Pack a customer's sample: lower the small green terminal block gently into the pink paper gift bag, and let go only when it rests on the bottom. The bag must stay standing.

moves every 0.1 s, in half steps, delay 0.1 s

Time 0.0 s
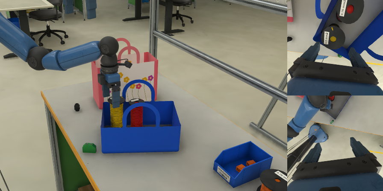C527 R451557497501600500577499436094e375520486 L469653536501600500546500411094e394615558

hold
L496490495499500498500
L491474486498500494500
L486470479495502485500
L483478476492506471476
R496498499 L467492467493514468500
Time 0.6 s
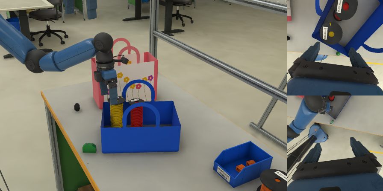C527 R452557497501600500577499436094e375521486 L467648533510599497545493411087e392618557

L445508453500522477473
L436528444508530487500
L435544442513534493492
L443556446515536495500
L452564449516536490500
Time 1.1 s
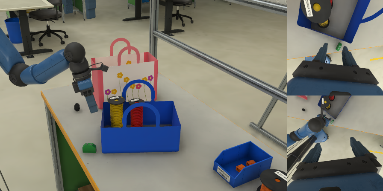C527 R451556497501600500577499436094e375520486 L452655519525597496519491402048e375633554

L463568454512532487500
L473570459508526487500
L483562470505516490500
L493548481502508495500
L499528490
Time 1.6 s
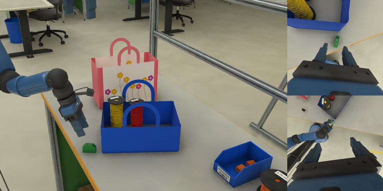C527 R451557497501600500577499436094e375520486 L444673508534594499495500400048e361640553

L501512496
hold
hold
L498498501
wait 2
L498498501
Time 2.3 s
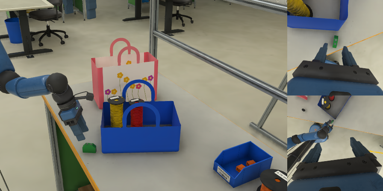C527 R451557497501600500577499436094e375520486 L444675507534594498494500400048e361640553

hold
hold
L504514501
L510528499
L512536498
L513538500
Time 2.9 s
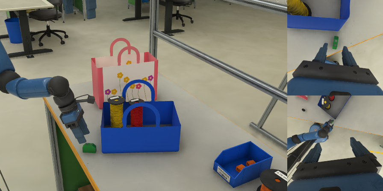C527 R451557497501600500577499436094e375520486 L445679507534594498494500400048e361640553

L513534500
L510528499
L506520500
L504514501
L502508499
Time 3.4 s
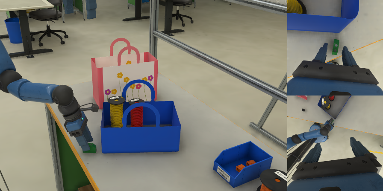C527 R451557497501600500577499436094e375520486 L448687507534594498494500400048e362640553

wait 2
L500498500500500500460
L500498500500500500460
L500498500500500500460
hold
L500500500500500500462
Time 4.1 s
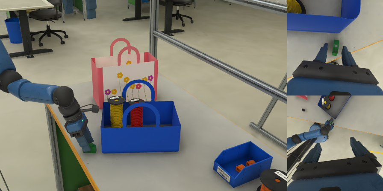C527 R451557497501600500577499436094e375520486 L449688507534594498494500400039e362640552

hold
hold
hold
L496498501
L488484508
L479466518
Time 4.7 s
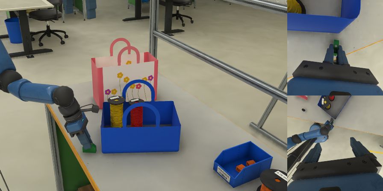C527 R451557497501600500577499436094e375520486 L448688507534594498494500400015e362640553

L467446533
L458430544500498500500
L457420553499496498500
L461418558499492496500
L469418562497488492500
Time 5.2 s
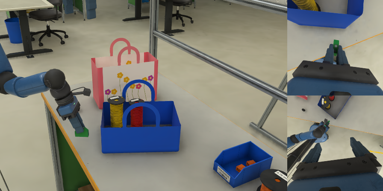C527 R451557497501600500577499436094e375520486 L439672516535594498495499400015e355644558

L476420566496486489500
L484420569492486484500
L490422574491486480500
L496424580492484477500
L503426582493482479500
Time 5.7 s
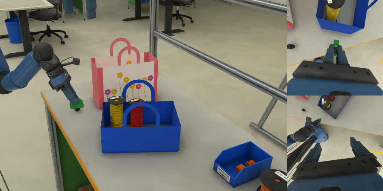C527 R451557496501600500577499436094e375520486 L433650535547588497507493400015e349648565

L511430585495482480500
L517436590498482482500
L522444592499480485500
L526448593500480489500
L533454594501482491500
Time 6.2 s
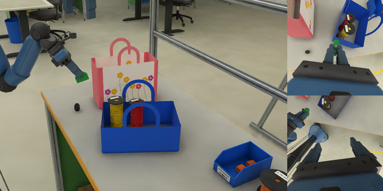C527 R451557497501600500577499436094e375520486 L436632559562578502522486403015e351648571

L538462597502482493500
L544468595502482495500
L548474593504482499500
L550484593504484505500
L553490591503486509500
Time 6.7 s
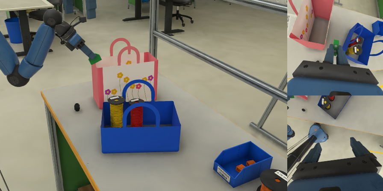C527 R451557497501600500577499436094e375520486 L447622585565575514537486408015e363643577

L555496589501488515500
L556502586500490517500
L558508581500494519500
L556512574498498520500
L543510555498500518500
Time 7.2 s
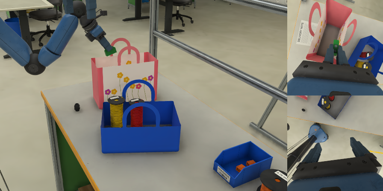C527 R451557497501600500577499436094e375520486 L463622610551583521548493412015e380632588

L527508535498500513500
L514504516498500507500
hold
hold
hold
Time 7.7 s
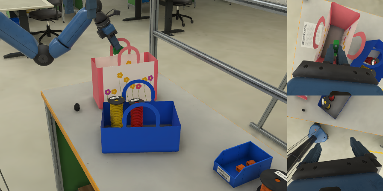C527 R451557497501600500577499436094e375520486 L470624619542589519549496413015e387625593

hold
hold
L500502500
L502502499
hold
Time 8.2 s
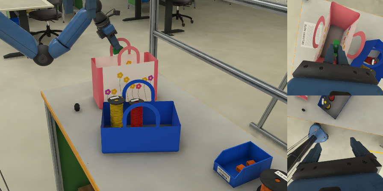C527 R451557497501600500577499436094e375520486 L470624619542589519548496413015e387625593

L499498498
hold
hold
L505520502500500506500
L510544505498498511500
L518566509496498514500
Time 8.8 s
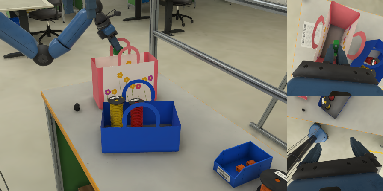C527 R451557497501600500577499436094e375520486 L471626619540589519549497413015e387625593

L523582511496500514500
L526590512497500510500
L527590512498500507500
L529592511
L530590513
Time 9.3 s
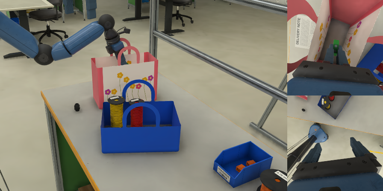C527 R451557497501600500577499436094e375520486 L477648621529594517549500413015e388624594

L530590513
L530586513
L527580512
L522568509
L519552506
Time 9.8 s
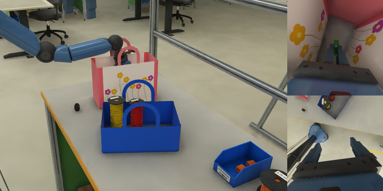C527 R451557497501600500577499436094e375520486 L485673625529594517549500413015e391621595

L515540505
L510528505
L508522504
L505516502
L504512501
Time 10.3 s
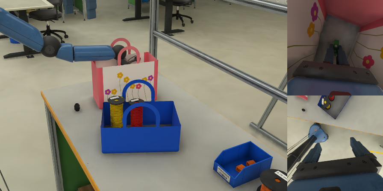C527 R451557497501600500577499436094e375520486 L489684626530594517549500413015e395615596

L503510501
L503508501
L503506501
L503504501
L500504500
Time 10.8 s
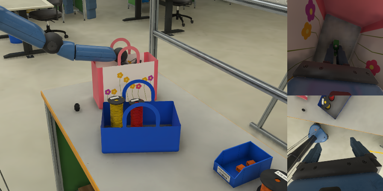C527 R451557497501600500577499436094e375520486 L490687626530594517549500413015e398611597

L500504500
L500506500
hold
R503500501
hold
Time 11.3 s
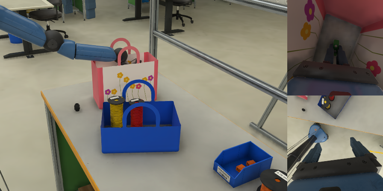C527 R451556496501600500577499436094e375520486 L490688627530594517549500413015e399609597

hold
hold
hold
L500506500500500500525
hold
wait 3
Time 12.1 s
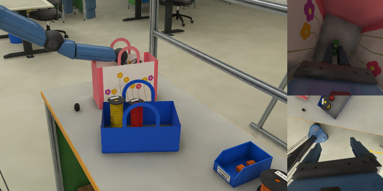C527 R451556497501600500577499436094e375520486 L490688626530594517549500413027e399609597

hold
L497494499
L493482498
L488466496
L483448493
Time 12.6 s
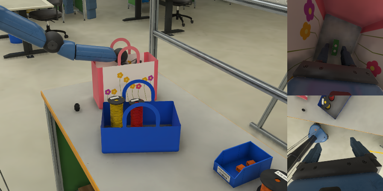C527 R451557497501600500577499436094e375520486 L490687626530594517549500413040e397612597

L478432491
L471418489
L468408488
L468404486
L468404486
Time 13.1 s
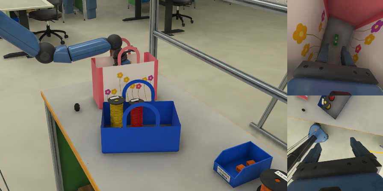C527 R451557497501600500577499436094e375520486 L483667624530594517549500413040e389623594

L468404488
L469402490500500500500
L471402489501500496500
L473402488502500489500
L473402488504500482500
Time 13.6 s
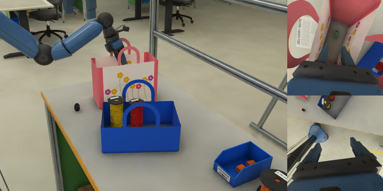C527 R451557497501600500577499436094e375520486 L475641620532593517549499413040e388624594

L474402488505500477540
L487400481506502475540
L504400475505502473540
L517406469504502475540
L523418464503502480540
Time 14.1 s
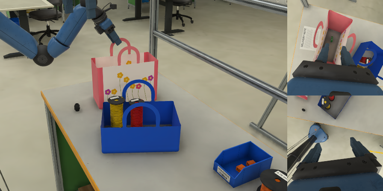C527 R451556497501600500577499436094e375520486 L470613616552583521547492412040e388625592

L522436471503500484540
L512456481501500491500
L505476490
L501492497499500498500
hold
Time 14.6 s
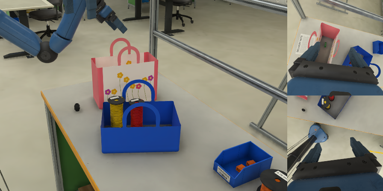C527 R451557496501600500577499436094e375520486 L475598609562576522546489412094e393619589

hold
L498500501
hold
hold
hold
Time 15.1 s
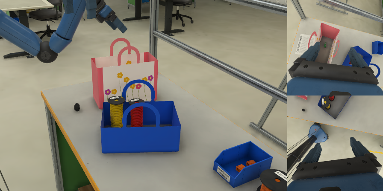C527 R451557497501600500577499436094e375520486 L474598609562575522546488412094e393620589

hold
hold
hold
hold
hold
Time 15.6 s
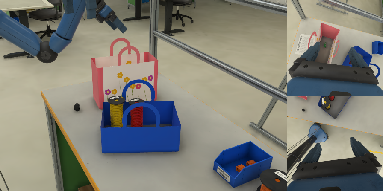C527 R451557497501600500577499436094e375520486 L474598609562575522546488412094e393620589

done
